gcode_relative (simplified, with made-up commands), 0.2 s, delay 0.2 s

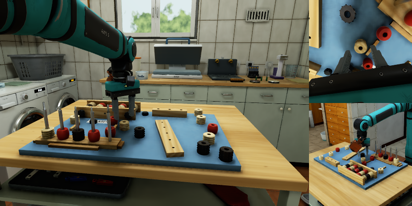R 616 -72 956, 0 0 -100, -67 74 -1, 50. Camera -37 -218 1180, 96 6 -26, 6 -100 0

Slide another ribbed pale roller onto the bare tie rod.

G91 G1 X0.1 Y0.8 Z-9.9
